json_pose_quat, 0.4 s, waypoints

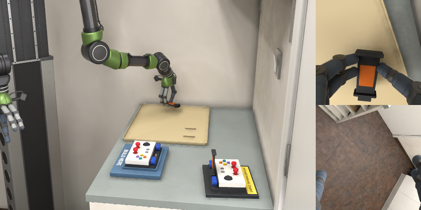R 309 -220 1004, 58 -1 -82, 82 0 58, 126, tips 0 -75 146, 12 74 147, -12 74 147. L 114 653 881, -1 0 -100, -22 97 0, 26, tips 0 21 144, 12 -22 146, -12 -22 146. Base. Camera 1600 -653 1534, -73 61 -32, 64 77 0
{"right": {"position": [0.309, -0.220, 1.004], "rotation": [0.216, 0.675, 0.673, 0.213], "gripper": 0.126, "thumb": [0.000, -0.075, 0.146], "index": [0.012, 0.074, 0.147], "middle": [-0.012, 0.074, 0.147]}, "left": {"position": [0.114, 0.653, 0.881], "rotation": [0.004, 0.112, -0.994, -0.001], "gripper": 0.026, "thumb": [0.000, 0.021, 0.144], "index": [0.012, -0.022, 0.146], "middle": [-0.012, -0.022, 0.146]}, "base": [0.000, 0.000, 0.000]}

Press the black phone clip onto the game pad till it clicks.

{"right": {"position": [0.309, -0.221, 1.003]}, "left": {"position": [0.200, 0.639, 0.947], "rotation": [0.093, -0.053, -0.993, -0.038], "gripper": 0.011, "thumb": [0.000, 0.002, 0.137], "index": [0.012, -0.005, 0.140], "middle": [-0.012, -0.004, 0.140]}}
